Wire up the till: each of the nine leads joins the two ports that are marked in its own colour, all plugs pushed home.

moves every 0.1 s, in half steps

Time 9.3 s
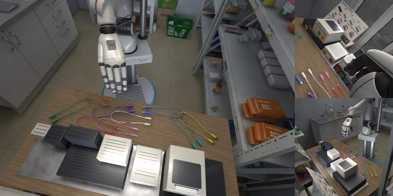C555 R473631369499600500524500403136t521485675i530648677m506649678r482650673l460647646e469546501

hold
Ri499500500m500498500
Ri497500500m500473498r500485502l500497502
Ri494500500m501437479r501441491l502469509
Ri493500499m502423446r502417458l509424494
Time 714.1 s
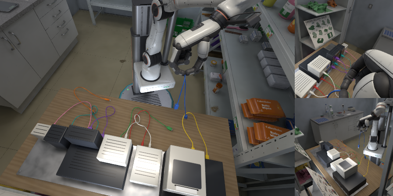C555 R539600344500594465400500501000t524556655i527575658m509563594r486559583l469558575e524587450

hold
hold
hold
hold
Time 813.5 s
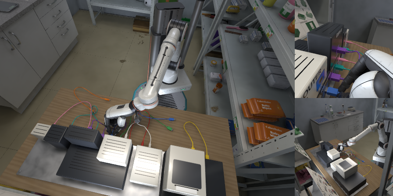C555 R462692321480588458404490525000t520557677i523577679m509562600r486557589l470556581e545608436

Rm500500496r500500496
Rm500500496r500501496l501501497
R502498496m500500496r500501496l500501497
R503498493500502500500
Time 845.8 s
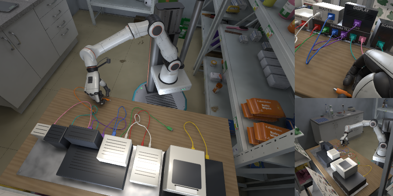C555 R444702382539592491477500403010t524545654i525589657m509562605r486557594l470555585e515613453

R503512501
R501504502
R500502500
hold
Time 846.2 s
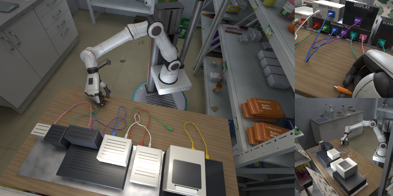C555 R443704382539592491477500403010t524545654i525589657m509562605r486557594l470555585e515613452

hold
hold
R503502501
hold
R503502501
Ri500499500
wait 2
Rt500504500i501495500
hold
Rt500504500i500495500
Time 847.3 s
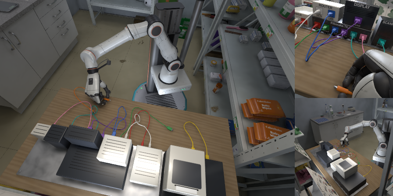C555 R444704382539592491477500403005t525547654i526585657m509562605r486557594l470555585e515613452

Rt499503500i500495500
Ri500495500
Rt499503500i500495500
Rt500503500i501495500
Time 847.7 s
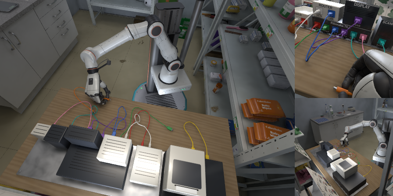C555 R444704382539592491477500403000t525550654i526580657m509562605r486557594l470555585e515613452

Rt500504501i500499500
Rt500503498i501496497m500500499r500500499l500501499
Rt501509495i502491494m500500496r500500496l501500496
Rt502513493i503486492m500500495l501501496
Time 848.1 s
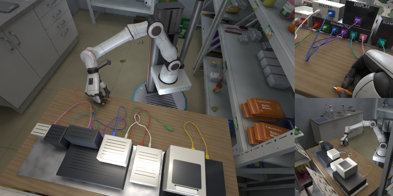C555 R444704382539592491477500403000t525552654i527578656m509562603r486557592l470556583e515613452

Rt501508496i502491495m500500495r500500496l501501496
Rt501509496i501491495m500500496r500500496l501501496
Rt501511495i501490494m500500496r500500496
Rt501512494i501488494m500500496r500501496l500501497
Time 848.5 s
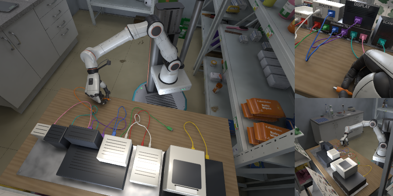C555 R444704382539592491477500403000t525552654i527577655m509562597r486557587l470557578e515613452

Rm500500496r500501496l500501497
Rt502514494i503487494m500500496r500501496l500501497
Rm500500496r500501496l500501497
R504488499t502519491i503482490m500501496r499501497
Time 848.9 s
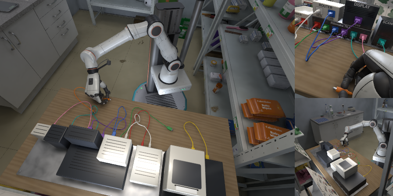C555 R444704382539592491477500403000t525552654i529577656m509562592r486558582l470558574e515613452

R509464499t502520489i501481488r499502498l500501498
R521438498t503520490i501481489m500502498
R537422497501502502500t502516492i501485491m500501498r500502498l500501498
R552418494501506502500t502511495i501489494m500501498r500502498
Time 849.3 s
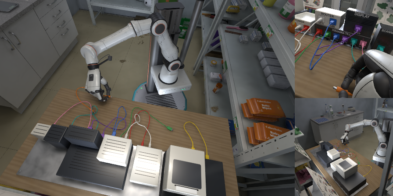C555 R448693382538592491476500403000t524553654i527577657m509564589r486560580l469559572e521610454

R560418493500508500500t502513494i502487493
R566422494500508500500t502516492i502485491m500500501
R568424493500508500500t503518491i504483490m500500501l500500501
R570426494500508500500t503520490i504481489r499501500
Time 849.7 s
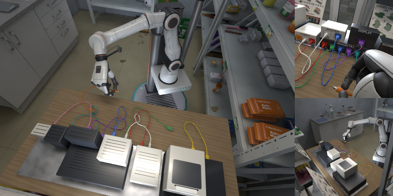C555 R461676380536592488470499405000t524552654i526577657m509564588r486561579l469560571e538603459

R570428494502508499500t504522488i505479487
R570428494502508499500
R568428493500508500500
R566426494500508500500
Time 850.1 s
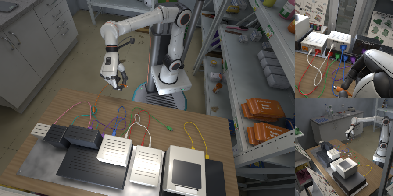C555 R476661378535593486463499407000t525553655i526577657m509564588r485561579l468560572e554601465

R563424494502508499500
R560420493502510499500
R554418495499510498500
R552412494497510495500
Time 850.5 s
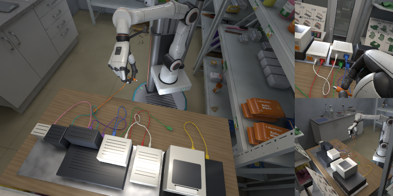C555 R488644377534593483456500410000t525553655i526577657m509564588r485561579l468560572e565601471

R545410496497512495500
R537412494497512495500
R532410493496512493500
R526406492497512492500
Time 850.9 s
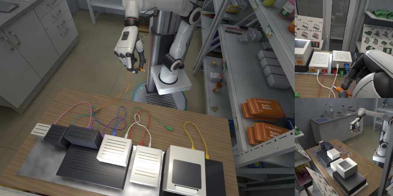C555 R497624375535591477448499415000t525553655i526577657m509564588r485561579l468560572e569602475

R519406489497512492500
R509404484496512493500
R499406481496512493500
R489408473496512493500
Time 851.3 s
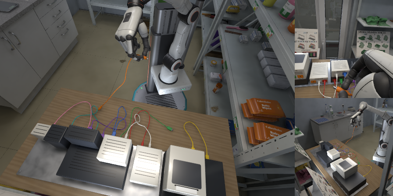C555 R499603372536589472440499420000t525553655i526577657m509564588r485561579l468560572e564601472

R480410470496512493500
R487414466496512493500
R505418465494512494500
R525434469495512496500
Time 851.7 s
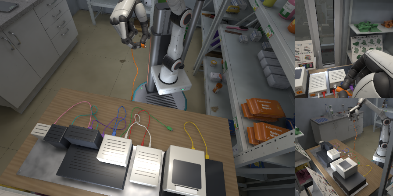C555 R497586365537586466433500426000t525553655i526577657m509564588r485561579l468560572e552601462

R535460481496508498500
R531480489498504497500
hold
R502498499
